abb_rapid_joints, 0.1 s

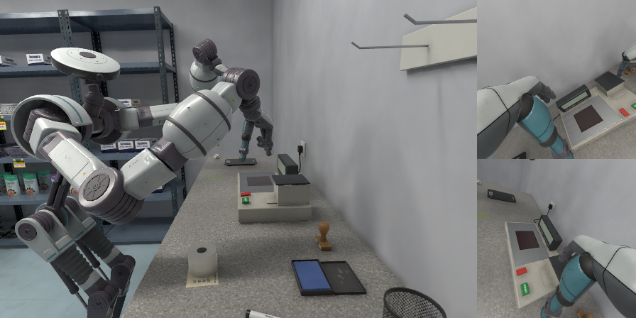R joints 88 40 -29 90 76 -96 -9, 789 -264 249, -9 5 -100, 72 70 -3, 77, tips 21 -8 153, 21 124 154, 9 54 92. L joints 118 31 -54 105 64 -111 60, 709 69 422, 0 0 -100, -100 0 0, 119, tips 21 14 152, 30 -130 154, 6 -130 154. Torso joints 456. Camera 730 -1098 419, 0 98 -22, 100 0 -3
T_ROB_R: MoveAbsJ [88.1,40.3,-28.7,89.9,76.3,-95.9,-8.8], vmax, fine, tool0;
T_ROB_R: g_MoveTo 76.5;
T_ROB_R: Set_thumb [21.0,-8.2,153.3];
T_ROB_R: Set_index [20.9,123.6,154.4];
T_ROB_R: Set_middle [8.8,54.0,92.5];
T_ROB_L: MoveAbsJ [117.5,31.2,-54.1,105.4,64.0,-111.2,59.8], vmax, fine, tool0;
T_ROB_L: g_MoveTo 119.0;
T_ROB_L: Set_thumb [21.4,13.5,151.9];
T_ROB_L: Set_index [29.9,-129.6,153.6];
T_ROB_L: Set_middle [5.8,-130.1,154.5];
Set_torso [456.4];

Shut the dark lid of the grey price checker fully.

T_ROB_R: MoveAbsJ [87.9,41.9,-27.4,92.5,78.2,-97.8,-7.1], vmax, fine, tool0;
T_ROB_R: g_MoveTo 77.0;
T_ROB_R: Set_thumb [21.2,-8.5,153.4];
T_ROB_R: Set_index [21.0,124.4,154.5];
T_ROB_R: Set_middle [8.9,54.1,92.1];
